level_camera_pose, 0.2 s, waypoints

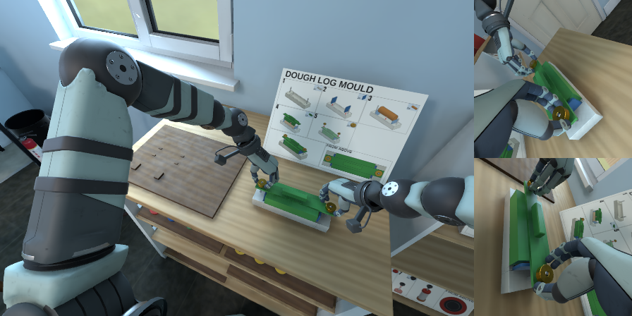R 250 499 290, 0 100 1, -36 -1 93, 33, tips 13 16 104, 20 62 105, 5 62 105, -8 34 56. L 73 497 367, -1 100 1, -91 -1 41, 18, tips 14 -23 105, 20 -54 105, 6 -54 106, -9 -36 47. Base. Head 24 47. Camera 1400, 0 73 68, 100 0 0
R562625323500600501464499593033t500500500i500500500m500500500r500500500 L518624342499600501409499541018t500500500i500500500m500500500r500500500 B500500500 E500500

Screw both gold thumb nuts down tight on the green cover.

R563625322500600500464500593024t500504500i500495500m500496500 L518624342499600501409499541003t498483495i499506498m500508497
